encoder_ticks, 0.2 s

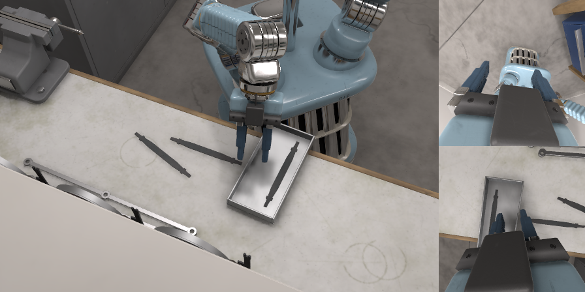R joints 20 21 46 50 -56 94 32, 569 -374 962, 44 -25 -86, -48 -87 1, 36. L joints -33 13 -11 59 -18 115 15, 425 203 960, 0 0 -100, 0 -100 0, 94. Torso joints 253. Camera 1062 -579 1818, -52 15 -84, 35 94 -5
2270,2284,2577,2617,1407,3119,2408,36,1674,2195,1922,2715,1845,3360,2221,94,253

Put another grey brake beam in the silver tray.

2411,2228,2615,2661,1533,3054,2247,36,1674,2195,1922,2715,1844,3359,2221,94,253
